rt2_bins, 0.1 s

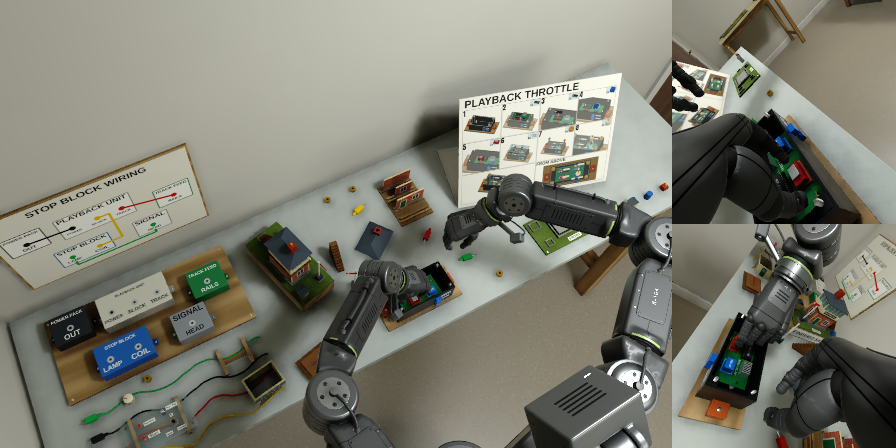R 500 -269 999, -1 -1 -100, 50 86 -2, 8, tips 13 25 104, 13 54 105, 5 36 63, -8 34 56, -17 33 50. L 489 -137 914, 0 1 -100, 27 96 1, 20, tips 12 -17 104, 13 -62 105, 5 -37 62, -8 -34 55, -18 -33 50. Base. Camera 187 369 2256, 37 -32 -87, -63 -78 2

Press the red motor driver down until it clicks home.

0 128 128 128 128 128 128 230 128 128 128 128 128 128 128 128 128 128 128 128 128 128 128 128 128 128 128 128 128 192 128 128 128 128 128 128 128 128 128 128 128 128 128 128 128 128 128 128
